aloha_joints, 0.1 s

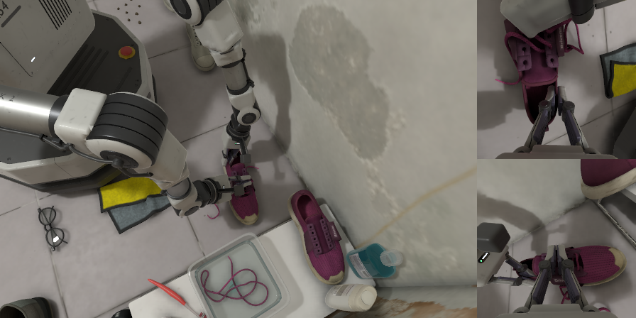R joints 96 -8 92 137 -54 33, 616 -58 114, 55 63 -55, 47 -78 -41, 3. L joints 96 -20 75 52 -30 -88, 538 6 63, -11 -35 -93, -85 -45 27, 4. Torso joints 30. Camera 648 -360 947, -8 40 -91, 95 32 5
[1.679, -0.349, 1.305, 0.909, -0.527, -1.534, 0.04, 1.667, -0.136, 1.601, 2.394, -0.949, 0.577, 0.03, 0.030]

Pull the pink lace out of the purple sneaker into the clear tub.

[1.680, -0.349, 1.307, 0.913, -0.526, -1.540, 0.00, 1.666, -0.136, 1.601, 2.394, -0.950, 0.576, 0.00, 0.030]
